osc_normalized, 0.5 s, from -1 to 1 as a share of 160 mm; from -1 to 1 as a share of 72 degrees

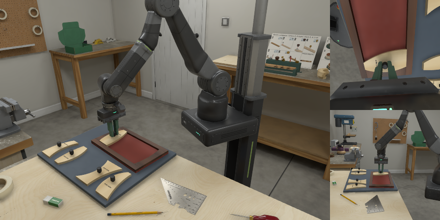R 546 -32 62, 0 0 -100, 93 37 0, 14. Camera 721 930 594, -37 -84 -41, -91 41 -2

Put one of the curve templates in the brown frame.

[0.001, -0.004, -0.024, 0.000, 0.000, 0.000, 0.50]
